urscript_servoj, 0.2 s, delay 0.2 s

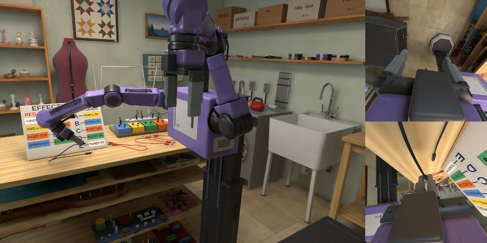R joints 101 11 -22 37 46 -131 17, 498 -456 954, -70 -10 -71, 14 -99 1, 11. L joints 170 -20 -47 93 59 -115 -7, 383 394 1303, 0 0 -100, 0 -100 0, 94. Torso joints 775. Base. Camera 660 859 1413, -50 -83 -26, -86 51 3
servoj([1.7554, 0.1935, -0.3899, 0.6526, 0.8083, -2.2895, 0.3044]) # right
rq_move(226) # right
servoj([2.9617, -0.3480, -0.8148, 1.6302, 1.0349, -2.0072, -0.1160]) # left
rq_move(0) # left
set_torso([0.775])
set_base([0.000, 0.000, 0.0000])

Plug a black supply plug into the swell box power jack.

servoj([1.9054, 0.3375, -0.2751, 0.6099, 1.1995, -2.5913, 1.0373]) # right
rq_move(255) # right
set_base([0.000, 0.000, -0.0001])
